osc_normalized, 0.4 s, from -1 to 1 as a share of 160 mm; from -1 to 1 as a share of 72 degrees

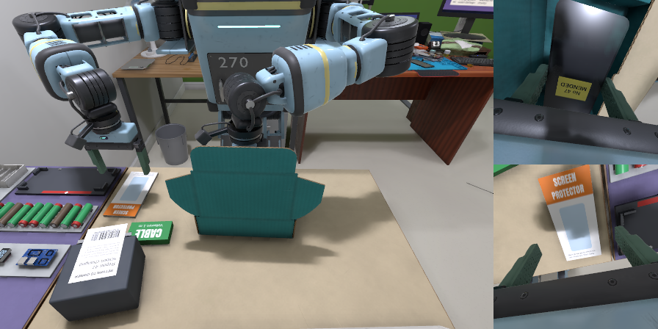R 455 -311 887, 1 1 -100, -3 -100 -1, 106. L 517 3 896, 6 1 -100, -100 3 -6, 76. Base. Camera 949 25 1293, -79 -4 -62, -4 100 -1

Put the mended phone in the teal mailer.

[0.000, 0.000, 0.000, 0.000, 0.000, 0.000, -0.92, 0.014, 0.000, -0.157, 0.000, 0.000, 0.000, -0.19, 0.000, 0.000, 0.000]
